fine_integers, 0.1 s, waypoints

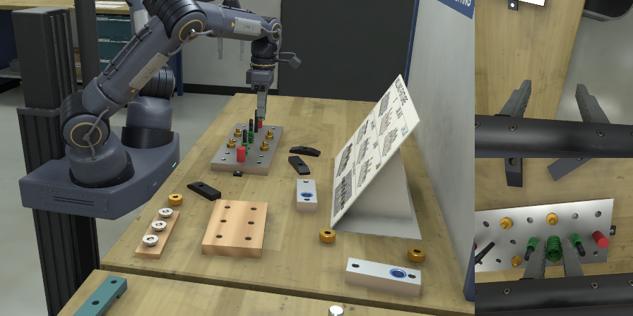R 422 122 142, -1 0 -100, 5 -100 0, 20. L 241 460 223, 0 0 -100, -99 -15 1, 61. Base. Camera 695 -1230 559, -23 90 -38, 97 25 1
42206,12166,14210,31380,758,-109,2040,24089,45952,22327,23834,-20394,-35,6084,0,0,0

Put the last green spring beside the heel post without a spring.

39509,20996,15156,31421,1380,-36,1059,24094,45959,22316,23825,-20389,-25,6084,0,-1,0
